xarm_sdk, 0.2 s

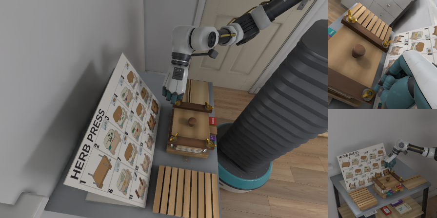R 505 -354 133, 0 1 -100, 83 56 1, 0, tips 21 44 80, 19 36 119, 7 44 74, -10 41 66, -22 39 60. Base. Camera 841 -140 608, -46 -37 -80, -70 71 8
arm.set_servo_cartesian([504.6, -354.1, 132.8, 179.4, -0.4, 123.8])
arm.set_gripper_position(0)
arm.move_thumb(20.9, 43.6, 80.4)
arm.move_index(19.4, 36.3, 119.3)
arm.move_middle(6.5, 43.6, 74.4)
arm.move_ring(-10.0, 40.5, 66.2)
arm.move_little(-22.5, 38.6, 60.1)
base.move(0.0, 0.0, 0.0)

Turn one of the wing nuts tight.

arm.set_servo_cartesian([488.0, -338.7, 153.2, 179.4, -0.5, 132.3])
arm.move_thumb(21.3, 44.2, 80.2)
arm.move_index(18.4, 39.3, 121.3)
arm.move_middle(6.5, 43.0, 75.0)
arm.move_ring(-10.0, 40.1, 66.8)
arm.move_little(-22.5, 38.6, 60.2)
